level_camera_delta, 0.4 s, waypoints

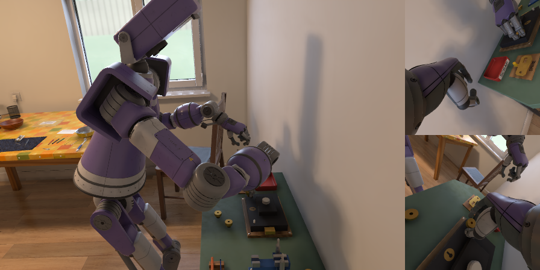R 136 624 934, 0 100 -1, -22 1 98, 30, tips 16 24 124, 24 69 126, 6 69 125, -10 41 61. L 146 561 1200, 34 94 4, -77 25 58, 9, tips 17 -30 106, 18 -64 107, 6 -44 74, -10 -40 66. Base. Camera 686, -2 38 92, 100 6 0

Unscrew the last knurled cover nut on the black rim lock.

R499500501501597499501t499499500i500500500m500500500r500499504 L500500500500500500501t500500500i500500500m500500500r500500500 B500500500
